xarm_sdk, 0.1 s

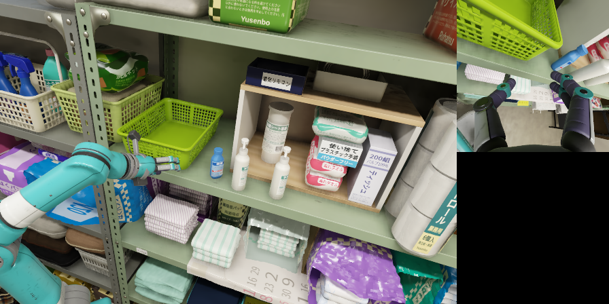R 139 -291 1437, 39 -78 -49, -55 -62 56, 52, tips 0 -33 122, 10 32 123, -10 32 123. Camera -474 -115 1890, 74 -43 -52, -45 -89 10
arm.set_servo_cartesian([138.9, -290.6, 1436.6, 131.3, -42.3, -4.1])
arm.set_gripper_position(414)
arm.move_thumb(0.0, -33.5, 122.2)
arm.move_index(9.7, 32.5, 123.3)
arm.move_middle(-9.7, 32.5, 123.3)

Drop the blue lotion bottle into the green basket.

arm.set_servo_cartesian([127.5, -314.3, 1446.0, 136.6, -55.0, -19.6])
arm.set_gripper_position(417)
arm.move_thumb(0.0, -33.8, 122.3)
arm.move_index(9.7, 32.8, 123.3)
arm.move_middle(-9.7, 32.8, 123.3)
